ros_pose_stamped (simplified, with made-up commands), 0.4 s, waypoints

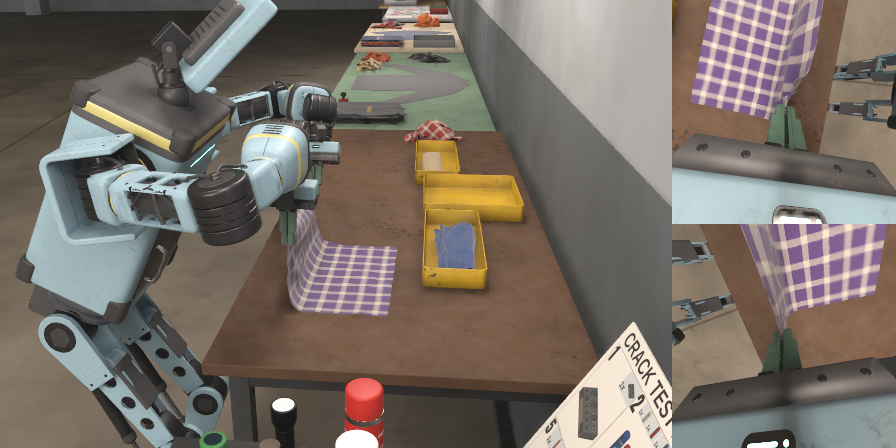R 369 -131 160, -5 1 -100, 100 0 -5, 2. L 372 191 149, -1 -48 -88, -100 0 1, 2. Base. Camera 633 -1402 701, -12 92 -37, 99 12 -1
right_pose: {position: {x: 0.3689, y: -0.1310, z: 0.1598}, orientation: {x: -0.707, y: -0.706, z: 0.014, w: 0.019}}
right_gripper: {position: 0.0019}
left_pose: {position: {x: 0.3720, y: 0.1909, z: 0.1488}, orientation: {x: 0.685, y: -0.686, z: 0.169, w: 0.178}}
left_gripper: {position: 0.0022}
base: {forward: 0.0000, left: 0.0000, turn_left: 0.000}

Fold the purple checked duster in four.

right_pose: {position: {x: 0.4200, y: -0.1310, z: 0.1483}, orientation: {x: -0.706, y: -0.705, z: 0.049, w: 0.051}}
right_gripper: {position: 0.0000}
left_pose: {position: {x: 0.4200, y: 0.1899, z: 0.1396}, orientation: {x: 0.692, y: -0.683, z: 0.136, w: 0.189}}
left_gripper: {position: 0.0000}
